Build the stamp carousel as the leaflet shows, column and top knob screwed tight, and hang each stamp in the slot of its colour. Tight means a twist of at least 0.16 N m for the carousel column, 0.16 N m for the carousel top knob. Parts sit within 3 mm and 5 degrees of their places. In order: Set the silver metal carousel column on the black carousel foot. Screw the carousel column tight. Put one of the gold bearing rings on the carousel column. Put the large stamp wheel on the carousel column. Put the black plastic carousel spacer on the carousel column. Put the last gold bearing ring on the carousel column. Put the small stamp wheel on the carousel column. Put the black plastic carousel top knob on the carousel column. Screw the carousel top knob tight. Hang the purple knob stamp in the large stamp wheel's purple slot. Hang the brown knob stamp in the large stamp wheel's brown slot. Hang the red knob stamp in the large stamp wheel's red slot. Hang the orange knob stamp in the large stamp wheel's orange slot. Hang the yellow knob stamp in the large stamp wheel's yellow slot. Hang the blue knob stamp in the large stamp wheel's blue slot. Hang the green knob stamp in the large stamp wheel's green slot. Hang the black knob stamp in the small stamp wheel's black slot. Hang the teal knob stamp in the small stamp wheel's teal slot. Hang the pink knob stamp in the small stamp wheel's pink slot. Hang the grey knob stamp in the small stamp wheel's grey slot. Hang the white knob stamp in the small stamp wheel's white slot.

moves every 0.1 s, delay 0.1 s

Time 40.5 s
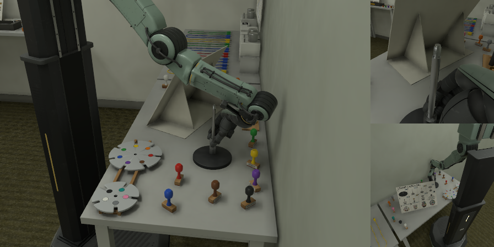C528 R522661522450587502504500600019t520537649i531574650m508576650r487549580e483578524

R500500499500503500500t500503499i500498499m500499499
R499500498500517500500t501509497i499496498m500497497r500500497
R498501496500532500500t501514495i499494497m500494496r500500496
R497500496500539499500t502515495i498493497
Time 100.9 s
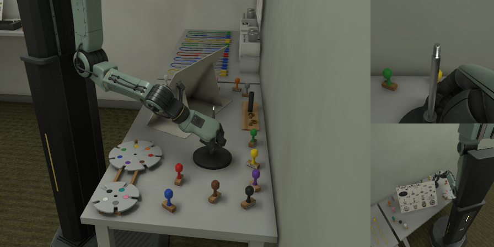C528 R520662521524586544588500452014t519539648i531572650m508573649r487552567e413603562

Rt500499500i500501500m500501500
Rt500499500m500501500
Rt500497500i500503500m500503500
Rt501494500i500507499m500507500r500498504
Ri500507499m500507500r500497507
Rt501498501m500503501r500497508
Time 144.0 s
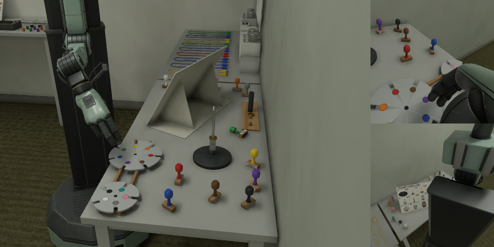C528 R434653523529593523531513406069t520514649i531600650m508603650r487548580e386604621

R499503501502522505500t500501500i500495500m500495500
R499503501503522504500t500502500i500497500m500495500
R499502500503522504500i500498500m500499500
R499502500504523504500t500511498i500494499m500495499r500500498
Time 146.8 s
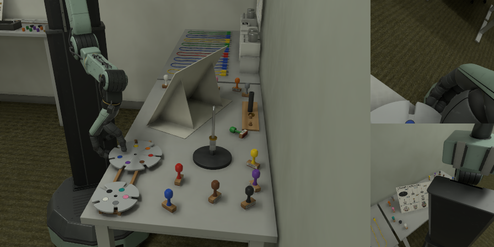C528 R434673523540591495409541513049t520522649i531590650m508591650r487548580e397601602

R502500500499500495500
R498499500498500489500
R495497500497500483500
R493497501497500480500
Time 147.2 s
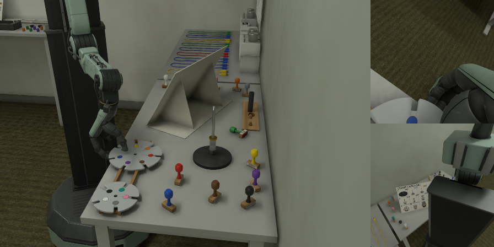C528 R435673523548587493413548512049t519522649i531590650m508591650r487548580e395602604

R494497501497500479500
R495497501497500480500
R496496501497500483500
R502497500498500490500
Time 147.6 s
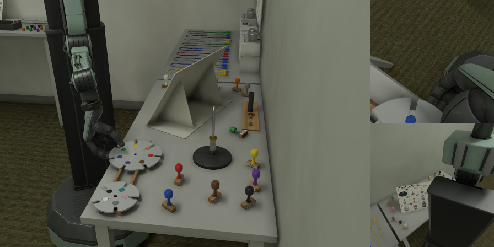C528 R433671523572568490432573510050t519522649i531591650m508591650r487548580e389604612

R509499499
R513500498500500499500
R513499498500500498500
R512498498499500494500
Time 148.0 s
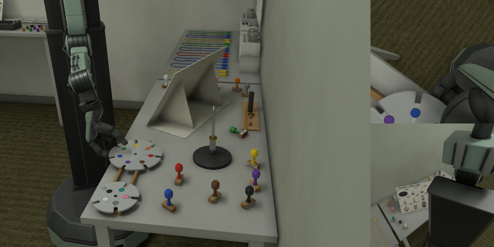C528 R437670523579561489440579508050t519522649i531591650m508591650r487548580e388604613

R510497499498500490500
R509498499498500485500
R506500500498500484500
R502499500498500489500
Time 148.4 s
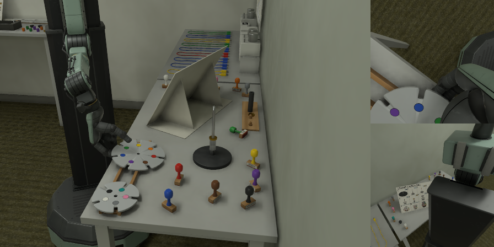C528 R442668522588547488454588507049t519522649i531591650m508590649r487548580e388604614

Rm501501501
hold
hold
Rt501510500i497492500m497501500
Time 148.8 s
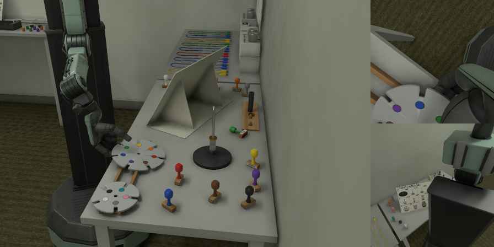C528 R442667522591541488460591505050t519521649i531591650m509590650r487548580e387604615

Rt501516501i498494501
Rt503527495i497494500m497500500
Rt504528493i499494501m498494502
Rt505528491i500487497m499487496
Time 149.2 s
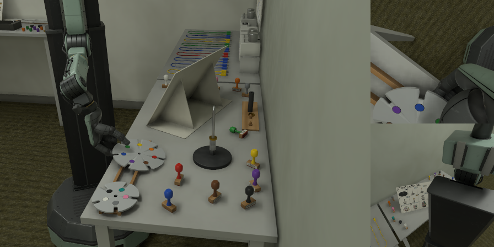C528 R442667522590541488460591505025t522543647i528585651m505590650r487548580e387604615

Rt504521492i501488497m499487496
Rt503517494m500488496
Rt503520490m501488495
Rt502521488
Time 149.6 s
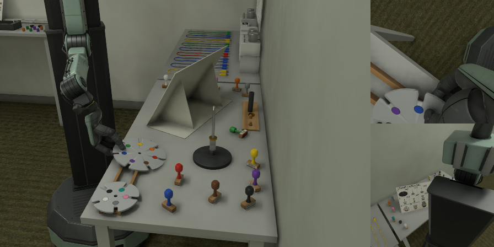C528 R442667522590541488460591505000t525562642i529580650m504580649r487548580e387604615

Rt502524484
Rt502525482
Ri499490498
R499499500t502522484i499489497
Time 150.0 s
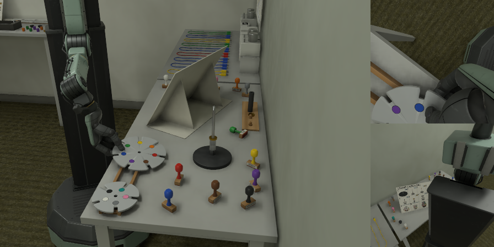C528 R442667522590541488459591505000t526566640i529582650m505580648r487548580e387604616

R497495500500500497500
R495490501499500494500
R494486501499500491500
R492483501499500489500
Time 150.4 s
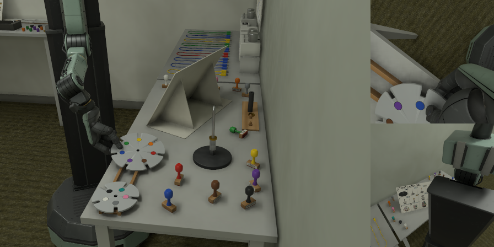C528 R441665522592537488463593504000t526568639i529584650m505580648r487548580e386604617

R490477502499500487500
R489471502498500486500
R489468501498500487500
R489470502498500488500
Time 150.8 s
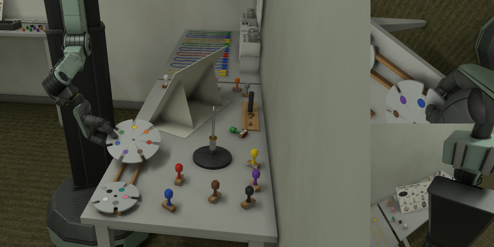C528 R437655523597520487480598503000t527568638i528586650m505578647r487548580e385604619

R494482501499500492500
R498494500
hold
hold
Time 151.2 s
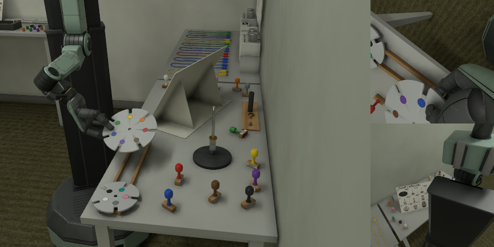C528 R434646523599509487491600502000t527568638i528587650m505578647r487548580e385604621

R505491499499498499500
R513483498497497498500
R526479496495493497500
R539479494493490495500
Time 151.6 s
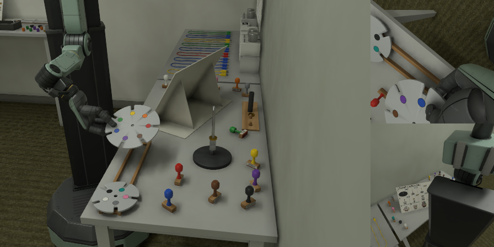C528 R438641523599508490492600498000t527569638i528587650m505578647r487548580e385604620

R550478492492488494500
R555477491491486493500
R556477490491485492500
R556477491492485491500
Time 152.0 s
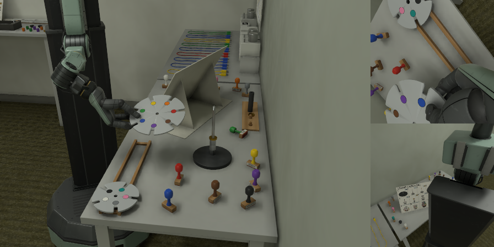C528 R461631520600499509502599485000t527569638i528587650m505578647r487548580e387603610

R557477491492485493500
R557476491492486497500
R558477492490486503500
R557478493487487507500
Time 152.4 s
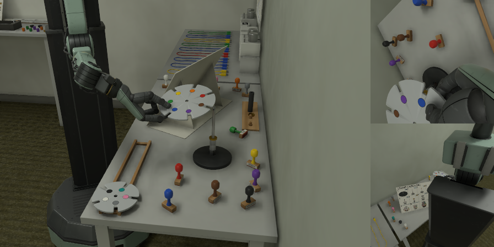C528 R486621518595495532513596476000t528569638i528587650m505577647r487548580e395599594

R550483495486489508500
R539490497488492508500
R523501498492495505500
R510509499496498502500
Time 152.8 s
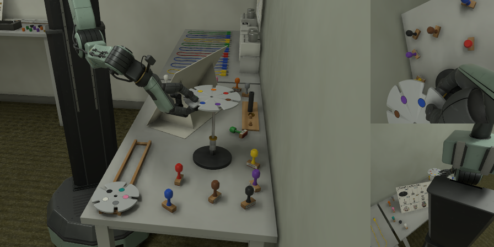C528 R506617516588513546508591460000t528569638i528587650m505577647r487548580e408593581

R502508500
hold
R499499500
hold
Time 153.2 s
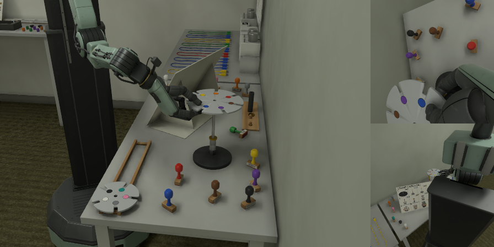C528 R507620516587515546507590458000t528569638i528587650m505577647r487548580e410592580

hold
R499499501500503499500
R498499503500505498500
R497500504500506498500
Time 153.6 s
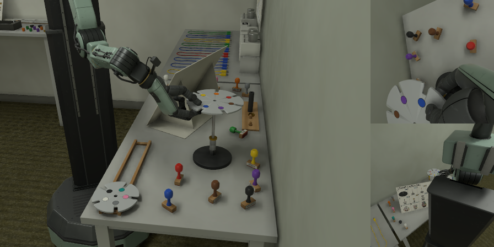C528 R507620516589515544506590457000t528569638i528587650m505577647r487548580e409592581

R498499503500505498500
R499499502500503498500
hold
hold
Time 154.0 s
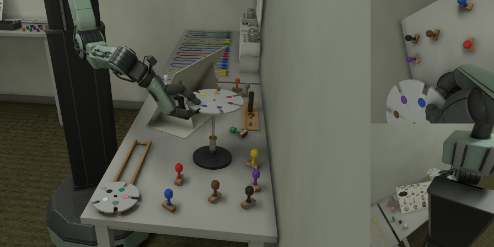C528 R506620517591513538505590457000t528569638i528587650m505577647r487548580e407595586

R500501499500499498500
R500501499501498497500
hold
hold
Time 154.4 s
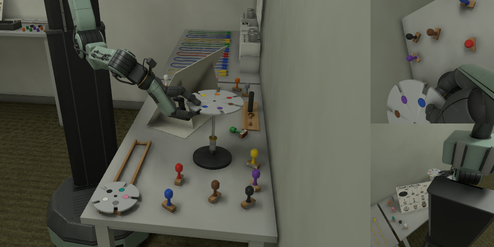C528 R507620517591511540508590458000t528569638i528587650m505577647r487548580e407594585

R500499500500500499500
hold
hold
R499499500500500500500
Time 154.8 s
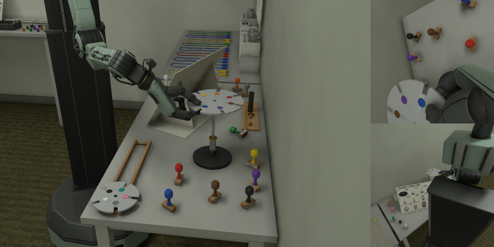C528 R507620517591511540508590458000t528569638i528587650m505577647r487548580e407594585

R499498501499501500500
hold
R500499501500500500500
hold
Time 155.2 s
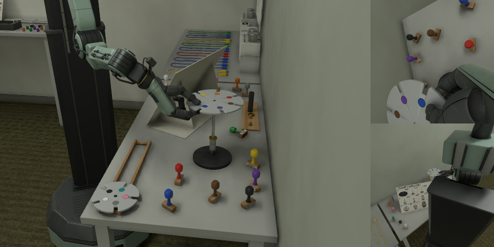C528 R506620517591512539507590457000t528569638i528587650m505577647r487548580e407595586

hold
R499502500
R499504500
R499506501
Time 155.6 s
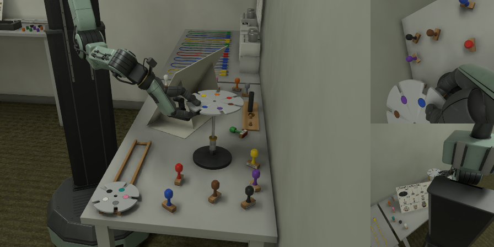C528 R506621517591512539507590457000t528569638i528587650m505577647r487548580e407594585

R499506501
R500505500
R500503500
R500502500
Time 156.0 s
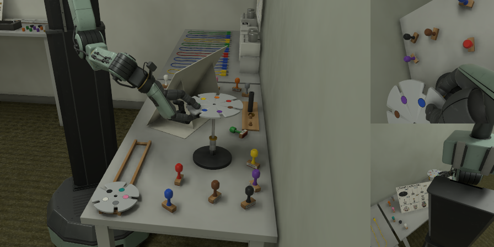C528 R506624517591512539507590457000t528569638i528587650m505577647r487548580e407595586

R499502500
R499502500
R499503500
hold
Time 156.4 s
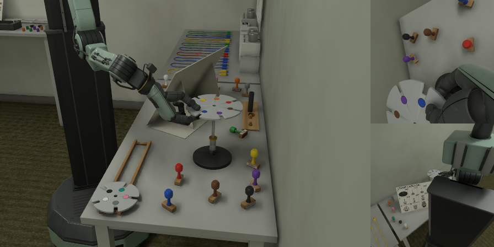C528 R506625517591512540507590457000t528569638i528587650m505577647r487548580e407595586

R500500500
hold
hold
R500501501
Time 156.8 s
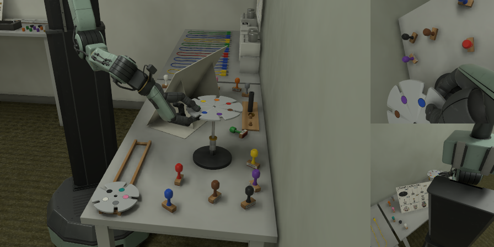C528 R506625517591512539507590457000t528569638i528587650m505577647r487548580e407595586

R500504501
R499505500
R499503500
R500503500
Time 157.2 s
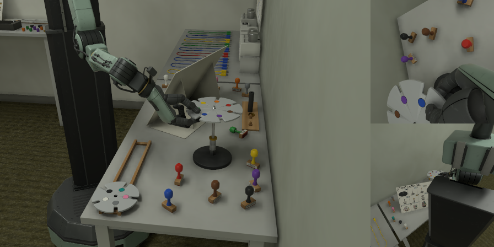C528 R506627517591512539507590457000t528569638i528587650m505577647r487548580e407595586

R500503501
hold
hold
hold
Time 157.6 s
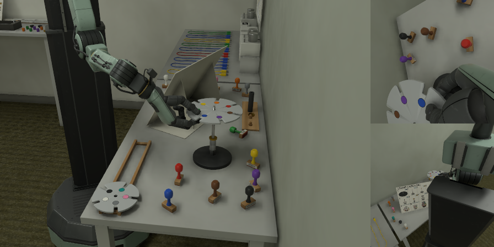C528 R506628517591512539507590457000t528569638i528587650m505577647r487548580e407595586

R499506500
R500515500
R500524500
R500531500
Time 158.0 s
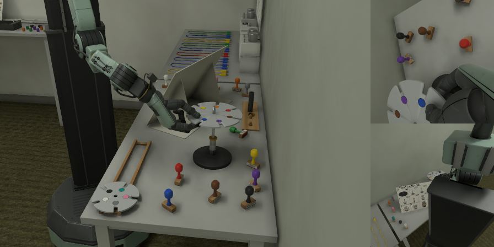C528 R506632517591512539507590457000t528569638i528587650m505577647r487548580e407595586

R499535500
R499534500
R499526500
R499518500
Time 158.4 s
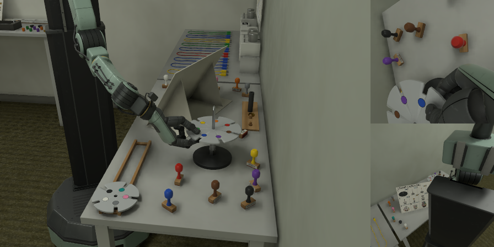C528 R506648517591512540507590457000t528569638i528587650m505577647r487548580e408593583

R500512500
R500507500
R500503500
R500502501
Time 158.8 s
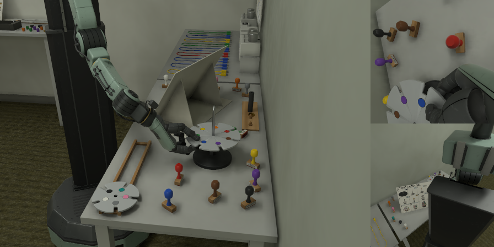C528 R506653517591512540507590457000t528569638i528587650m505577646r487548580e409592581

R500501500
hold
R499499500
hold
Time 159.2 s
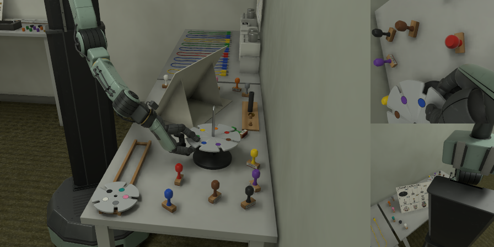C528 R506654517591512539507590457000t528569638i528587650m505577646r487548580e410592581

hold
hold
hold
R500500500500500500500t500514490i500488498m500493497
Rt500505497i500496499m500498499
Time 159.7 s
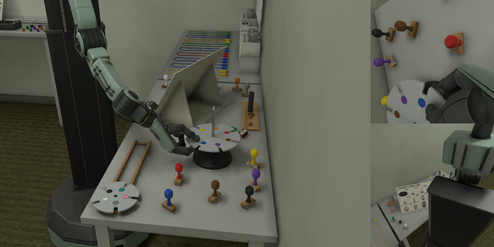C528 R506654517591512539507590457000t528569638i528587650m505577647r487548580e410592581

Rt500499500i500501500m500501500
hold
Rt499499500i500501500
Rm500501500
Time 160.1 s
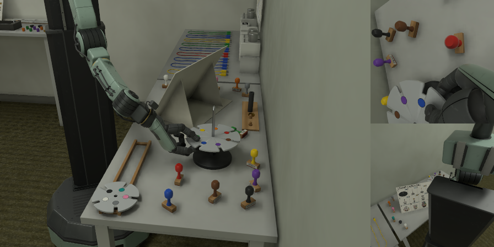C528 R506654517591513539506590457000t528567638i528589650m504579647r487548580e410592581

Rt499497500i500503500m500503500
Rt497483505i501506500m501509501
Rt494467508i502509499m502513502
Rt494462508i502509499m502515502
Rt495472505m502510502
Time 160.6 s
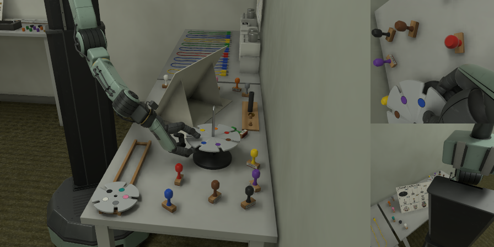C528 R506654517591512539507590457021t525551643i529595650m505587648r487548580e410592581

Rt497485502i501501500m502504501
Rt498494501i501498500
Rt499497500m501498500
Rt500498500i500497500m500498500
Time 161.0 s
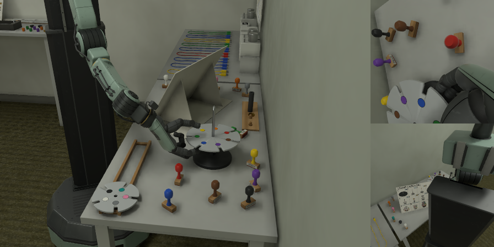C528 R506654517591512539507590457056t520522648i531599650m508597650r487548580e410592581

Ri500497500m500497500
Ri500497500
R496499499i500497500m500497500
R492499498i500497500
R486500496i500497500
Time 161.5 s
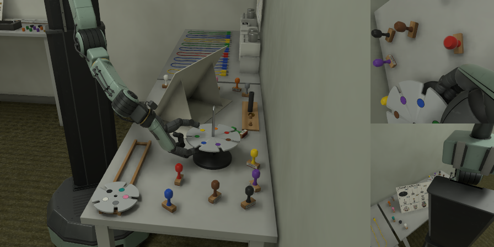C528 R505654517591512539506590457053t520521648i531595650m508593650r487548580e409592581

R480500494
R474498493500499501500i500498500
R472495494498497503500
R474485499494492509500
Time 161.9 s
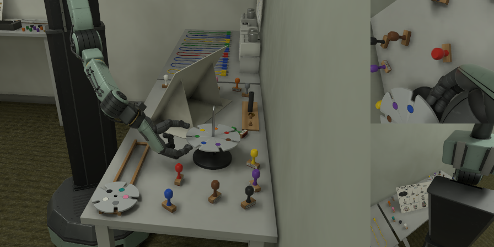C528 R495653514591514540506590456052t520521648i531592650m508592650r487548580e406593582

R477475504491486515500
R480469507488483518500
R483466510485481519500
R485463513483479520500
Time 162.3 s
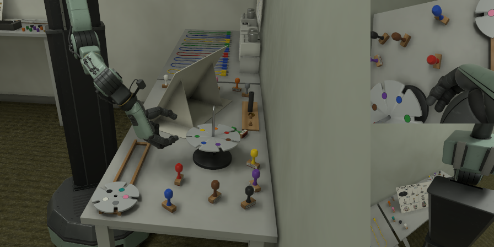C528 R485644516575540552496582443052t520521648i531592650m508592650r487548580e403595584

R485461515480478520500
R485460516477477518500
R485460517476477516500
R484462518476478514500
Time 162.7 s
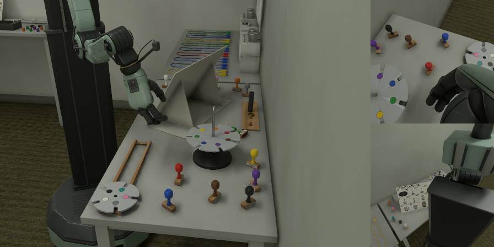C528 R476628522542575551498557418052t520521648i531592650m508592650r487548580e406596588

R486467517478480511500
R489473514481483508500
R493484508489490504500
R498495503497496501500
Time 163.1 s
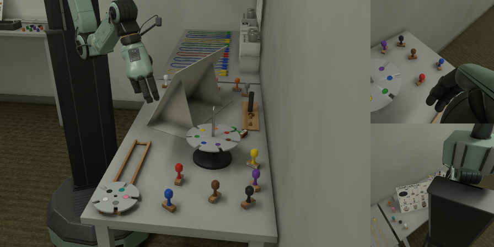C528 R469615528518593531515529405052t520521648i531592650m508592650r487548580e405599596

hold
hold
hold
B504500500
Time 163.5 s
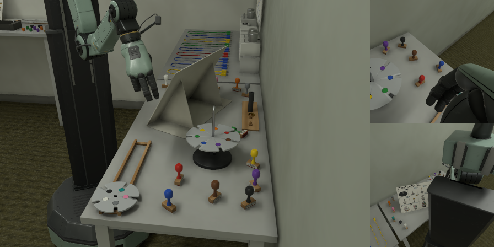C528 R469615528518593531516529406052t520521648i531592650m508592650r487548580e405599597

B512500500
B522500500
B530500500
B538500500
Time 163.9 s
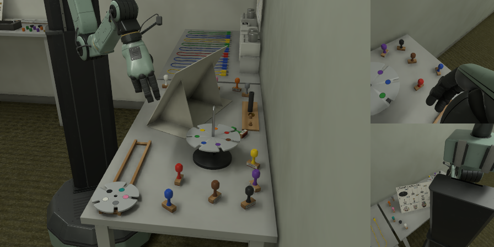C528 R471615522518593531516528405052t520521648i531592650m508592650r487548580e407599592

B545500500
B551500500
B555500500
B558500499
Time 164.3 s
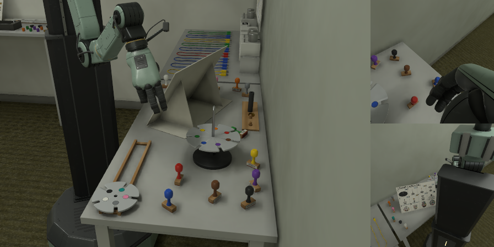C528 R477615503518593531516528406052t520521648i531592650m508592650r487548580e413599574

B560500499
B560500500
B559500500
B556500500
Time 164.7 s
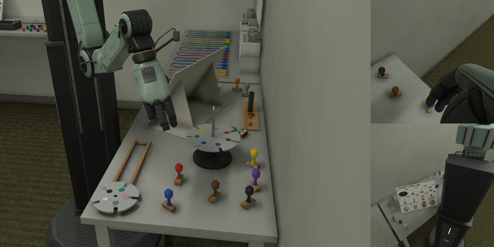C528 R486615477518593531516529406052t520521648i531592650m508592650r487548580e421599549

B551500500
B545500500
B538500500
B531500500
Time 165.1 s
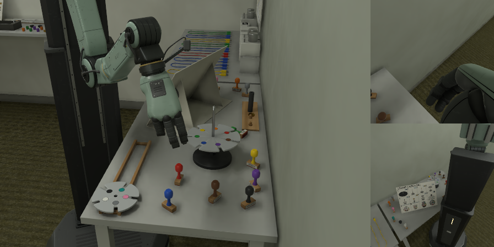C528 R492615456517593532516529406052t520521648i531592650m508592650r487548580e428599527

B523500500
B513500500
hold
B500500505
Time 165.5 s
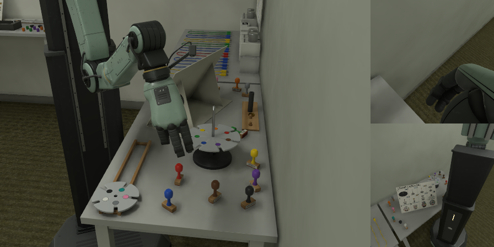C528 R495616448517593532516529406052t520521648i531592650m508592650r487548580e431599517

B500500514
B500500524
B500500533
R502501500 B500500540
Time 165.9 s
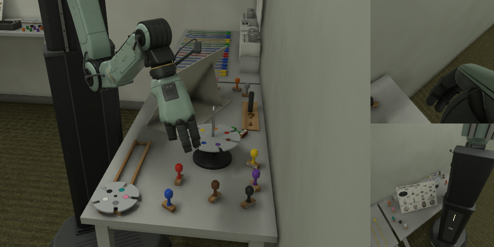C528 R500615453516593532521529407052t520521648i531592650m508592650r487548580e433599518

B500500546
B500500552
B500500557
B500500561
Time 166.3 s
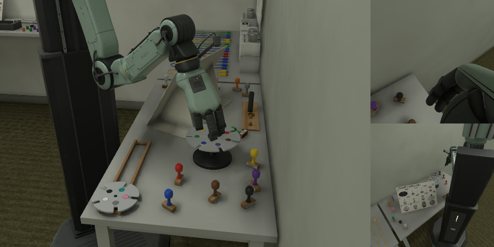C528 R516615469511593534535529411052t520521648i531592650m508592650r487548580e439599522

B500500564
B500500565
B500500565
B500500563
